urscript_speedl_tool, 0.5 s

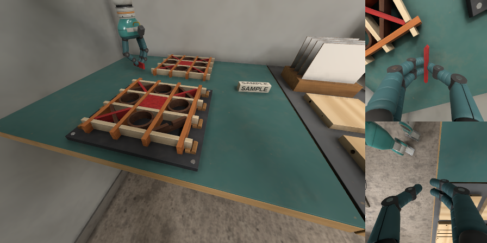R 212 122 1, 0 100 1, 19 0 98, 15, tips 0 -17 145, 12 15 147, -12 16 146. L -190 178 586, 3 100 4, -71 5 -70, 1, tips 0 10 144, 12 -9 146, -12 -8 147. Base. Head 42 42. Camera 1042, 0 67 74, 100 0 0

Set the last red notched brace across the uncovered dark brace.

speedl(in_tool([0.000, 0.000, 0.000, 0.00, 0.00, 0.00]), a=5) # right
rq_move(224) # right
set_thumb([0.000, 0.000, 0.000]) # right
set_index([0.000, 0.000, 0.000]) # right
set_middle([0.000, 0.000, 0.000]) # right
speedl(in_tool([0.206, -0.062, -0.052, 0.03, 0.02, 0.12]), a=5) # left
rq_move(255) # left
set_thumb([0.000, 0.000, 0.000]) # left
set_index([0.000, 0.000, 0.000]) # left
set_middle([0.000, 0.000, 0.000]) # left
set_base([0.000, 0.000, 0.000])
set_head([0.00, 0.00])
